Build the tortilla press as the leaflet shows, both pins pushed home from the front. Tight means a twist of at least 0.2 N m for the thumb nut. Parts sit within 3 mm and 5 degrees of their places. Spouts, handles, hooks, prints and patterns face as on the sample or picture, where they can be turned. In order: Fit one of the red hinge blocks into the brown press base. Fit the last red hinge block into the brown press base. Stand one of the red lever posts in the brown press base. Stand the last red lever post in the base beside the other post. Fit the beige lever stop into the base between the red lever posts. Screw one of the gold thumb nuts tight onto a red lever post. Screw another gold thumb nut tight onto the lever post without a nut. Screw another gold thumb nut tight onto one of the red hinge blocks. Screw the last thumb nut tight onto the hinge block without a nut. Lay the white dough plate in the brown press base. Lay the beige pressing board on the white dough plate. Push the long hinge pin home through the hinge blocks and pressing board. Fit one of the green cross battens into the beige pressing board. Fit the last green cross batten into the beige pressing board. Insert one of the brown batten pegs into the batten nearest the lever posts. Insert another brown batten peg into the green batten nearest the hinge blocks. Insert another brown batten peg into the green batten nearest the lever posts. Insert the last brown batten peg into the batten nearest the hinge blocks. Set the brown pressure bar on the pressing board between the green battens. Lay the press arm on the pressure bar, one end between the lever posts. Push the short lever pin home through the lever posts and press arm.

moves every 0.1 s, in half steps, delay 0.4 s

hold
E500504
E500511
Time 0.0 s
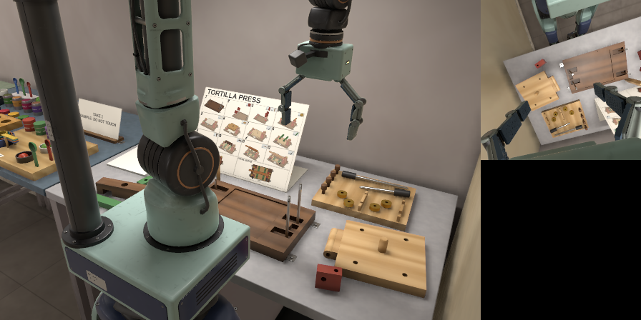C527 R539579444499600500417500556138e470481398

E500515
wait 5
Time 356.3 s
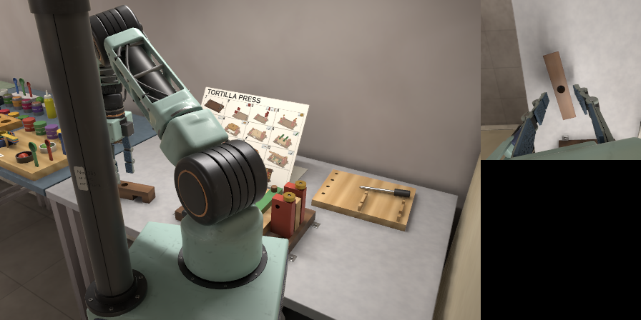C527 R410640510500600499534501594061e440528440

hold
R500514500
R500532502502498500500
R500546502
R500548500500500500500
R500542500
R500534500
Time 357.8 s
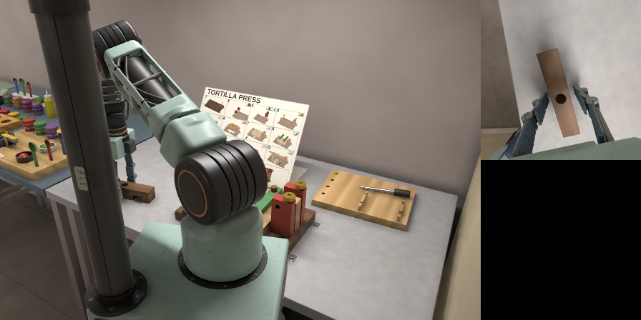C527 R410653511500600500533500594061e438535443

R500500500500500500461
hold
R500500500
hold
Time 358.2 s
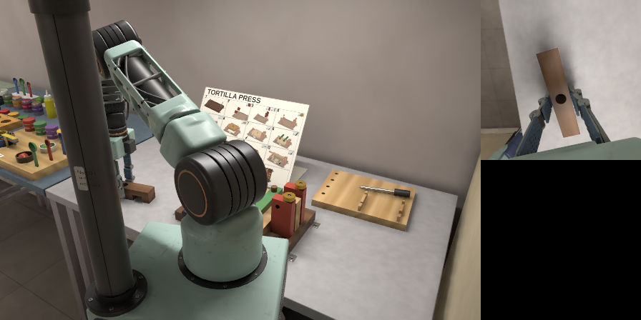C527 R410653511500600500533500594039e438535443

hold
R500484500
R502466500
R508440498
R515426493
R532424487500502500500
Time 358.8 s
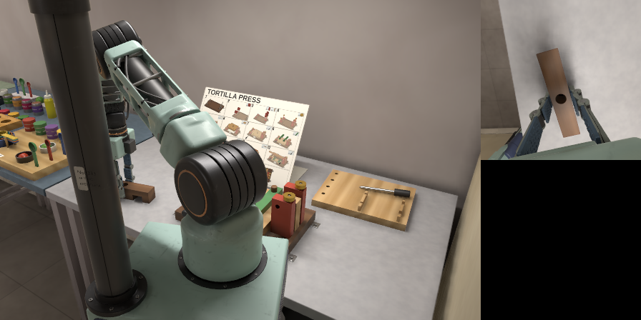C527 R410652511500600500533500594038e438535442

R551432481498504500500
R570448475498506500500
R584464472500506498500
R595478467500506498500
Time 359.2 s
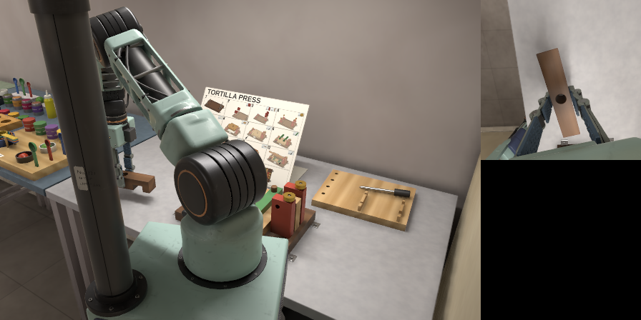C527 R414638509500600500534500594038e441524438

R597488465498506498500
R597492467498508500500
R597490467500508500500
R599490464500506498500
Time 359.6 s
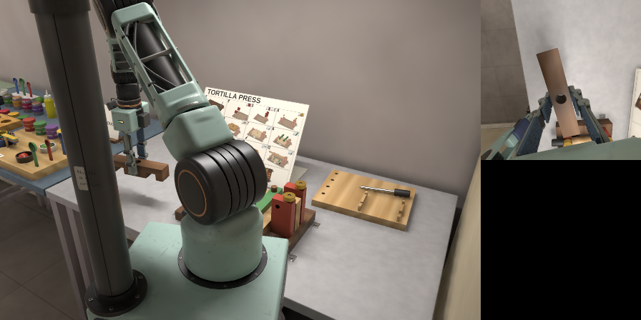C527 R431629503500600500538500593038e450510432

R597490465498506498500
R597490467498506498500
R599490464498506498500
R599490464500508498500
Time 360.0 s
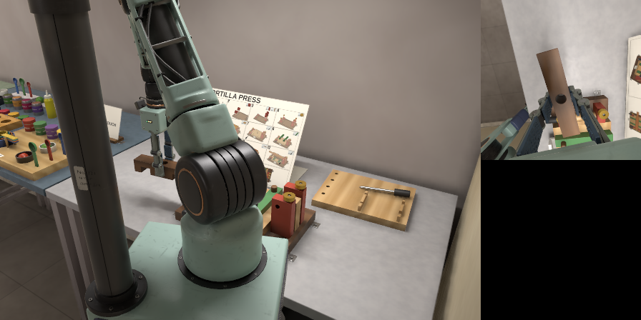C527 R450627496499600500542500591038e460501427

R597492465500508500500
R597492467500506500500
R597492465498506498500
R591494466498506498500
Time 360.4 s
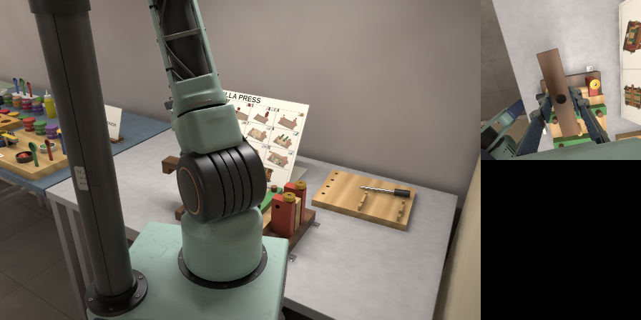C527 R474625487500600500547500588038e470495423

R578502473500506498500
R553514482
R525524491
R506520499
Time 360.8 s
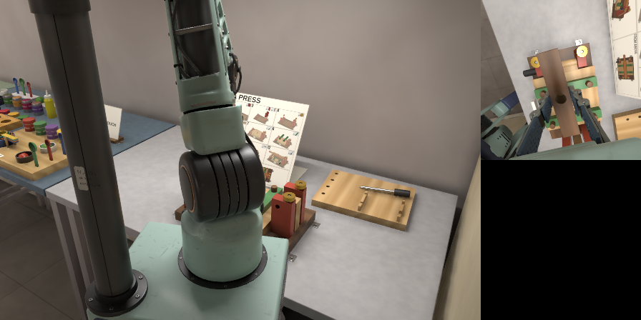C527 R495624480499600499551501586038e479492420

R500506500500500500500
hold
hold
hold
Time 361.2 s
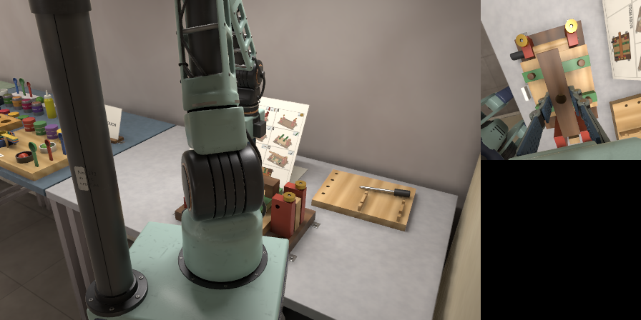C527 R502628477500600499553501585038e481493422

hold
hold
R500502500
R500506500
R500510500
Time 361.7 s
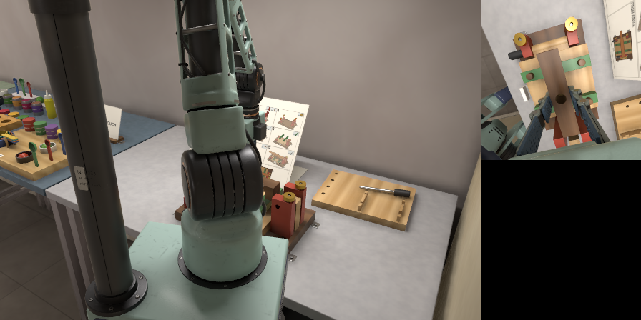C527 R502627477500600499553501585038e482493422

R500510500
R500510502
R500508500
R500510500
R500510500
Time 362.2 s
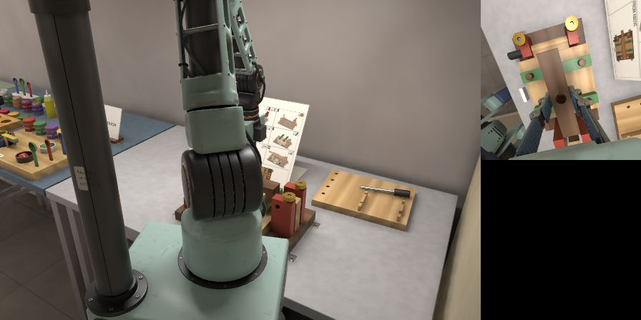C527 R502629477500600499553501585038e481493423

R500510500
R500510500
R500510500
R500510500
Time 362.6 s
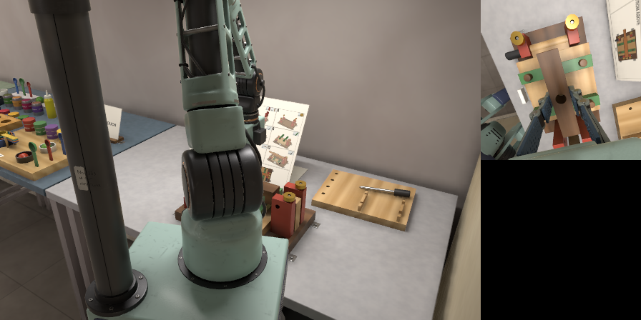C527 R502631477500600499553501585038e481494425

R500510500
R500508500
R500510500
R500510500
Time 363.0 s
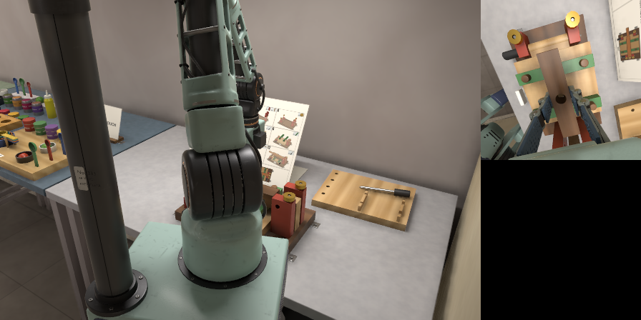C527 R502634477500600499553501585038e482495427

R500510500
R500510500
R500510500
R500510500
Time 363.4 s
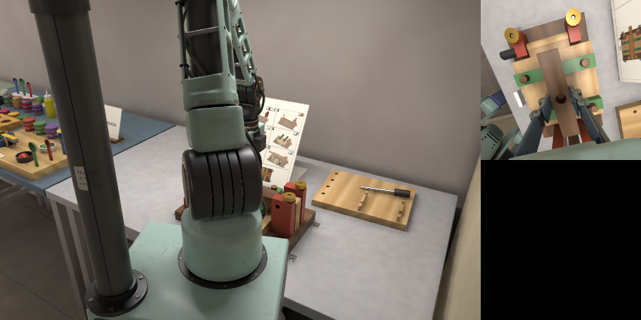C527 R502636477500600499553501585038e482497428

R500512500
R498510500
R500510500
hold
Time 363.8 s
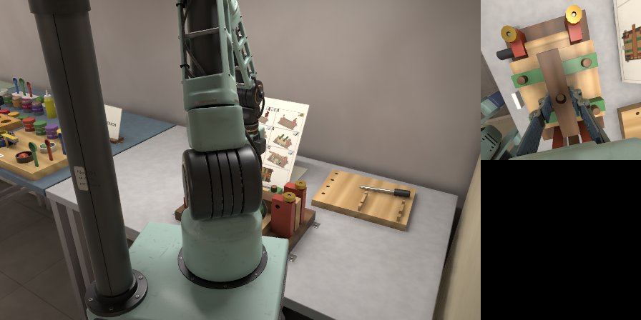C527 R502638477500600499553501585038e482498430

R500500500
hold
hold
hold
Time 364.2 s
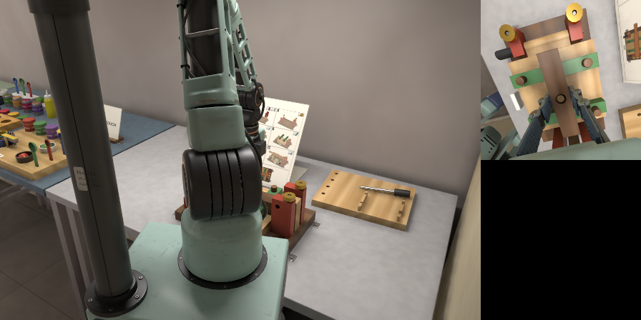C527 R502639477499600499553501585038e482498430

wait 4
R500500500498500500517
hold
hold
hold
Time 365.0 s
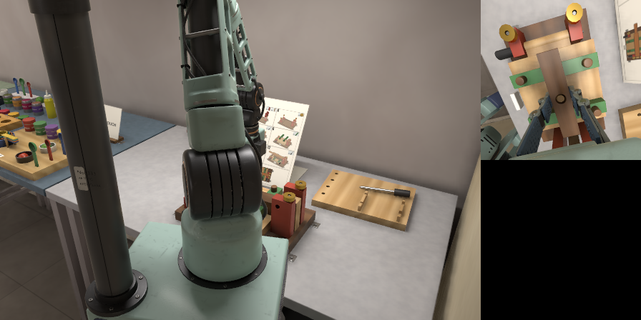C527 R502639477499600499553501585038e482498430

hold
hold
R500488500
R500472502
